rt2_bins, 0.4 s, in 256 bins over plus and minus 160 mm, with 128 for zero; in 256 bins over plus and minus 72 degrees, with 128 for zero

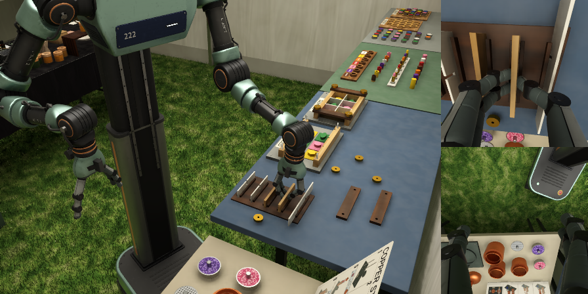R 270 -310 192, 0 0 -100, -38 92 0, 126, tips 0 -75 146, 12 74 147, -12 74 147. L 476 223 37, -8 -3 -100, 94 34 -8, 2, tips 0 9 145, 12 -10 146, -12 -9 146. Base. Camera 1141 -540 881, -67 50 -55, 62 79 -4

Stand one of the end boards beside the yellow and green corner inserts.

0 128 128 128 128 128 128 0 128 128 128 128 128 128 128 128 128 118 146 158 128 128 137 255 128 127 128 128 129 127 128 129 127 128 128 128
